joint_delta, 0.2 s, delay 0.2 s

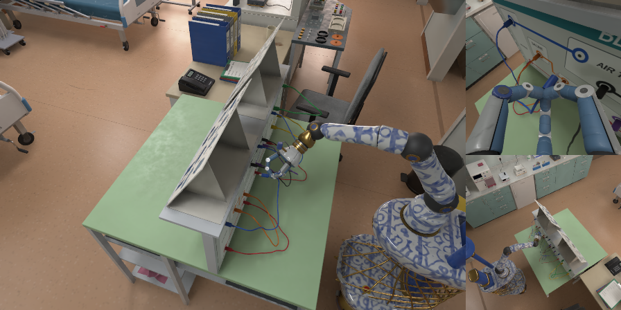R joints -19 33 -27 79 74 57 40, 701 176 271, 48 66 -58, 38 -75 -54, 0, tips 0 -7 133, 6 4 130, -6 8 134. Torso joints 467. Base. Camera 578 868 1185, 25 -61 -75, -93 -37 0

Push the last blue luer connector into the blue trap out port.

R532539531496646464421503t500513490i487492488m518486482 B500500500
